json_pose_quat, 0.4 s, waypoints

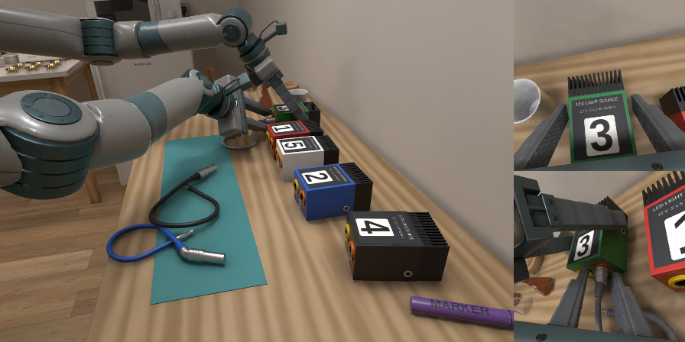R 779 370 38, 68 55 -49, -3 -64 -76, 33. L 862 383 46, 56 -3 -83, -6 -100 0, 91. Camera 609 -478 353, 14 87 -47, 98 -18 -5
{"right": {"position": [0.779, 0.370, 0.038], "rotation": [0.387, -0.847, 0.168, -0.324], "gripper": 0.033}, "left": {"position": [0.862, 0.383, 0.046], "rotation": [0.010, 0.956, -0.026, 0.293], "gripper": 0.091}}

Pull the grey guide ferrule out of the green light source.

{"right": {"position": [0.779, 0.370, 0.037], "rotation": [0.388, -0.848, 0.165, -0.322], "gripper": 0.000}, "left": {"position": [0.863, 0.383, 0.047], "rotation": [0.009, 0.956, -0.026, 0.293], "gripper": 0.065}}
